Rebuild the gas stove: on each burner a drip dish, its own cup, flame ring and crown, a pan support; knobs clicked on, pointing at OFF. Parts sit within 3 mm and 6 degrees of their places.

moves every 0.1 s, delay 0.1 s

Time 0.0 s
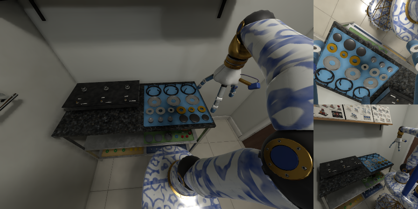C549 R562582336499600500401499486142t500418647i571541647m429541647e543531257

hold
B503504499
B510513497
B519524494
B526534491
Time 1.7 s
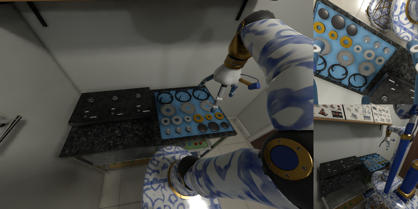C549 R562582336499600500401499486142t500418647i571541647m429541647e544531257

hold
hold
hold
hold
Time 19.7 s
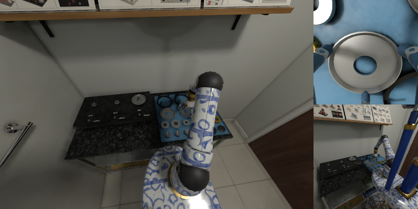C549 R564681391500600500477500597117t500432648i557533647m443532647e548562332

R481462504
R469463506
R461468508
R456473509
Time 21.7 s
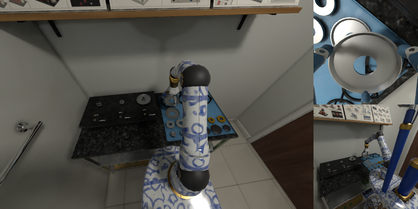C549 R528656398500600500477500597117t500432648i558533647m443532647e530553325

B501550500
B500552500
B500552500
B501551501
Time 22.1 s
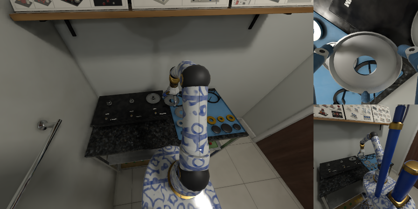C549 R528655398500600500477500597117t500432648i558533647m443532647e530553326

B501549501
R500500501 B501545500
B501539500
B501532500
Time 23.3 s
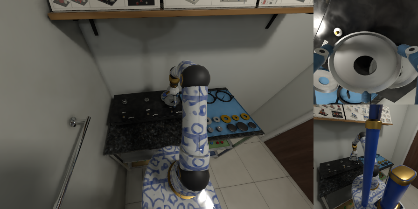C549 R526655398500600500477500597117t500432648i558532647m443533647e529553326

R465496507
R452495509
R443495512
R438495513m516490501
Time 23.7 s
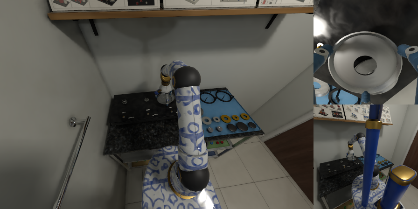C549 R507654402501600500477500597117t500432648i558532647m443533647e521557329

R437496512
R439498512
R446502511501501501500
R457507509
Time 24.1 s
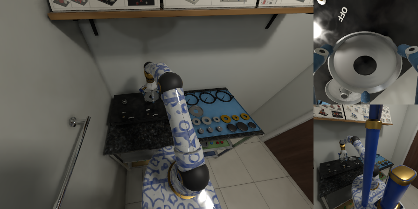C549 R481653407501600500478500597117t500432648i558532647m443532647e508567333

R474512505
R488513503
R497508501
hold
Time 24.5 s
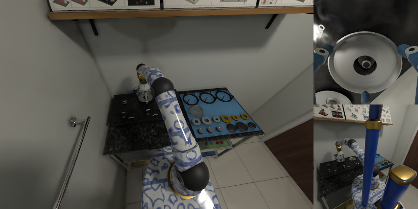C549 R473658408500600500478500598117t500432648i558532647m443532647e504573336

R500500500
hold
R501500500
R503504502
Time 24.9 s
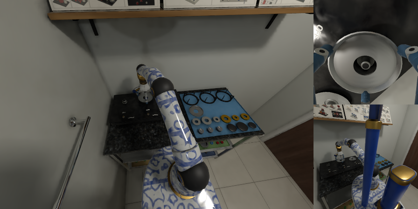C549 R473658408500600500478500598117t500432648i558532647m443532647e504573336

R504509505
R503514505
R502516503
R501512501
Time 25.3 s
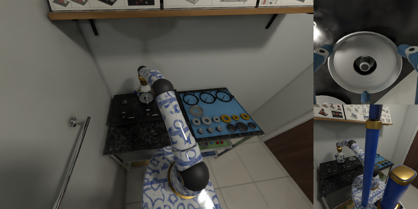C549 R475663410500600500478500598117t500432648i558532647m443532647e504576338

R501508500
R501505500
R500503500
R500501500
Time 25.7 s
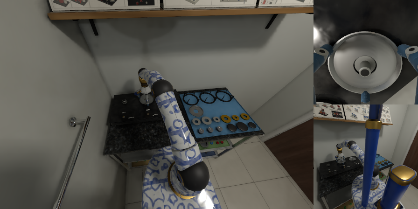C549 R475666410500600500478500598117t500432648i558532647m443532647e504577338

R500500500
hold
hold
R500500500t500506501i491495501m508495501
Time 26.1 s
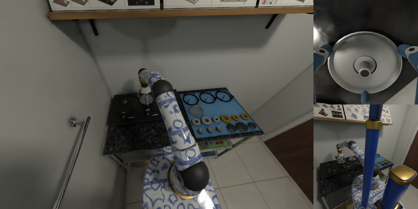C549 R475666410500600500478500598117t500432648i558532647m443532647e504577338

R500501500t500501500i500500501m500500501
Rt500499500i501500500m499501500
Rt500499500i501501500m499501500
Rt500498500i501501500m499501500
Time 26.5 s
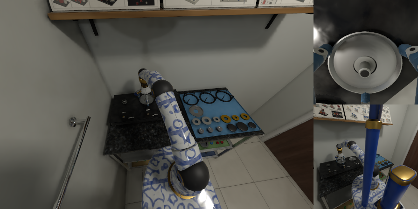C549 R475667410500600500478500598121t500430647i560533647m441534647e504577338

R500499500t500497500i502501500m498501500
R500491500t500492500i507504500m494504500
R503481499t500497500i503502500m497502500
R518474496t500497499i504503499m496503499
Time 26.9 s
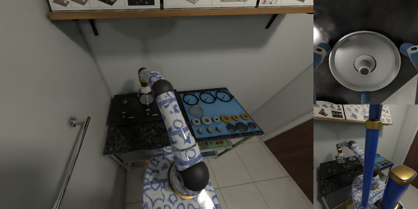C549 R475663410500600501478499598133t500424647i565537647m436537647e505575337

R536473493
R552481491
R561492489
R565499488499501499500
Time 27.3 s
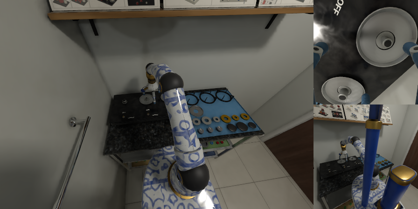C549 R496655407500600501478499598136t500424646i566538646m435538647e516562332

R566501489
R566503489
R566503488499501500500
R565503488
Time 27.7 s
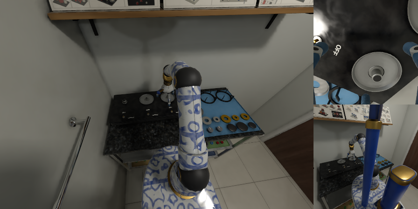C549 R525656402500600501479499598136t500424646i566538646m435538647e529556329

R565503489
R565503489499501499500
R565504489
R565507489
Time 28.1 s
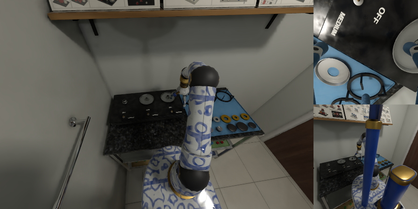C549 R553657398500600500480500598136t500424646i566538646m435538647e541555327

R564512489500501500500
R560521490
R553529491
R539536493500501499500
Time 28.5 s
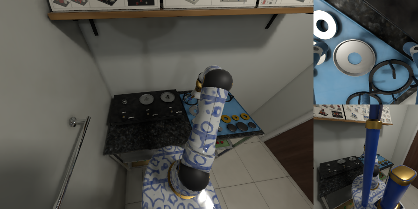C549 R579666394499600500481500598136t500424646i566538646m435538647e554560328

R523538496
R510531499
R503521500
R500511500
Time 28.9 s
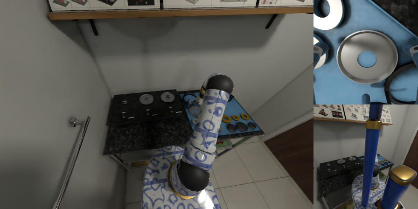C549 R586680392500600500482500598136t500424646i566538646m435538647e559567332

hold
hold
hold
hold
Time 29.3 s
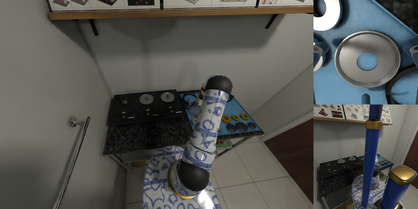C549 R585681392500600500482500598136t500424646i566538646m435538647e559568333

R499502501
R499505502
R500509502
R500510501t500504500i497498500m502498500
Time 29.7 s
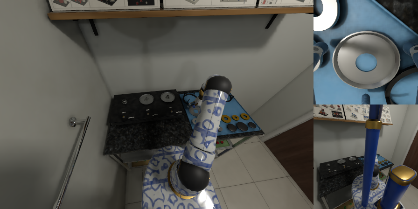C549 R585683393500600500482500598136t500424646i566538646m435538647e559569334

R500507500t500510500i492495500m507496500
R500503500t500508501i498499501m502499501
Ri494497502m506497502
Rt500508501i488493502m512493502
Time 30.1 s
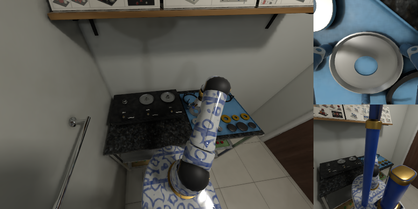C549 R585685393500600500482500598124t500432647i562535647m439535647e560570335

Rt500513502i480489502m520489502
Rt500512501i481490501m517490501
hold
R500499500
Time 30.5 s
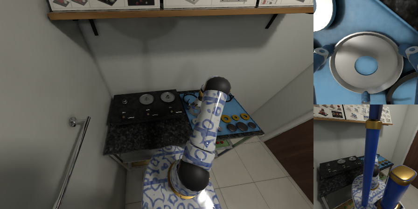C549 R585685393500600500482500598117t500434648i558534647m443533648e560570335

R499491500i483490502
R498479500
R491465500500497500500
R481455501500494500500
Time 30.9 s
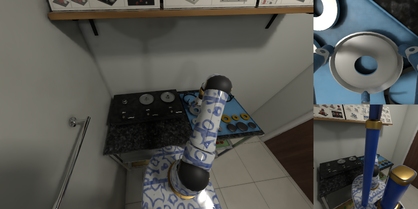C549 R584676393500600501481500598117t500433647i558533648m443533648e557565332

R465456502499491500500
R451463502499488500500
R441474503499486500500
R436483504500486500500
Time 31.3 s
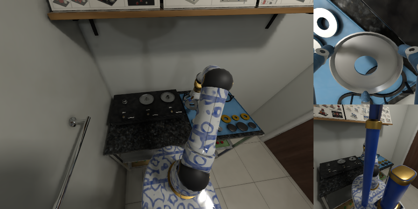C549 R564660394501600500464500593117t500433647i558533648m443533648e547555326

R434491505500486501500
R434494504499486501500
R434496504499487500500
R435496504500487500500
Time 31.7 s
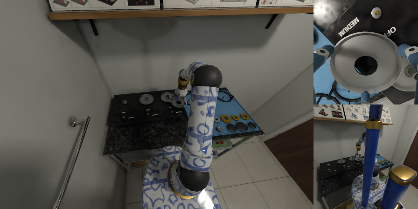C549 R535657396501600500446500584117t500433647i558533648m443533648e536552325

R434496504500486501500
R434495504500486501500i484489501m516492501
R435495504500487500500
R434495505500487500500
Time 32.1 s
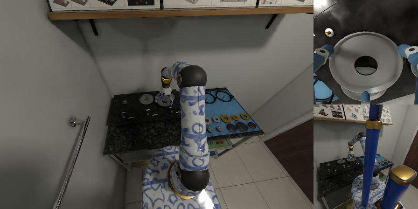C549 R507655397501600500430500571117t500433647i559533648m443533648e525554327

R434496505500486501500
R434496504500486501500
R434495504501487501500
R435495504501487500500
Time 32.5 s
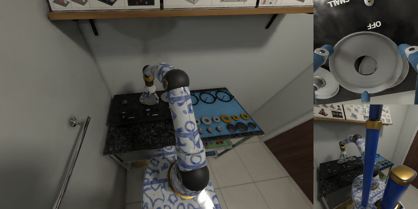C549 R478654399500600500417500555117t500433647i559532648m443533648e513561330

R435496504500486500500
R435497504500487501500
R439498504501488501500
R443499504501488500500
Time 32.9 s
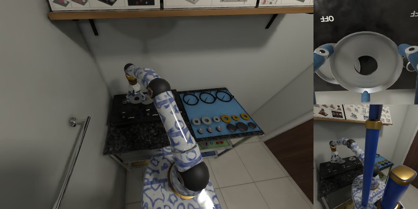C549 R450652400500600499407500538117t500433647i559532648m443533648e497577334

R453501504501491500500
R469504503501495501500e466566502
R487503501e480547501
R496501499t500512501m515491501e492519501
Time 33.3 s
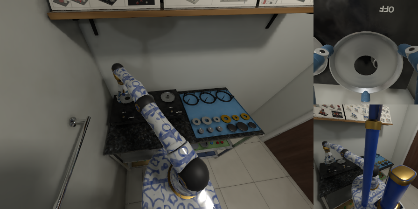C549 R436653400500600500404500529117t500433647i559532648m443533648e483601335

R501499500500500500500e499503500
hold
R500500501
hold
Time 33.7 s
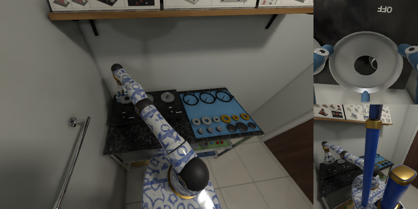C549 R436654400500600500404500528117t500433647i559532648m443532648e483602335

Re499505499
R502499500 B500502500
R504500500 B500504500
R504500501 B500505500
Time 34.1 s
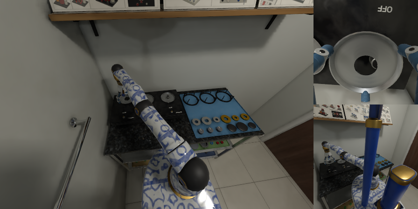C549 R436654401500600500404500528117t500433647i559532648m443532648e482607335

R504500501 B500505500
hold
hold
hold
